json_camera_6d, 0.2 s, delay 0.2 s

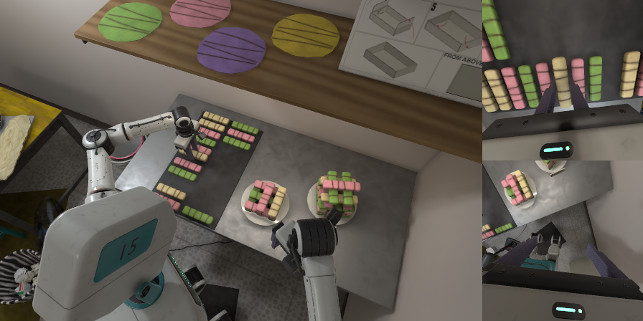R 132 260 727, 3 50 86, 60 68 -42, 128. L -213 -32 1321, 3 50 86, -39 80 -45, 32. Base. Camera 1175, -3 -50 -86
{"right": {"position": [0.132, 0.260, 0.727], "rotation": [0.798, -0.531, 0.283, 0.601, 0.682, -0.416], "gripper": 0.128}, "left": {"position": [-0.213, -0.032, 1.321], "rotation": [0.921, 0.320, -0.220, -0.387, 0.802, -0.455], "gripper": 0.032}, "base": [0.000, 0.000, 0.000]}

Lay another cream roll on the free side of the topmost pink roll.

{"right": {"position": [0.132, 0.260, 0.727], "rotation": [0.798, -0.531, 0.284, 0.602, 0.682, -0.416], "gripper": 0.128}, "left": {"position": [-0.145, -0.006, 1.261], "rotation": [0.998, 0.032, -0.055, -0.056, 0.864, -0.500], "gripper": 0.032}, "base": [0.000, 0.000, 0.000]}
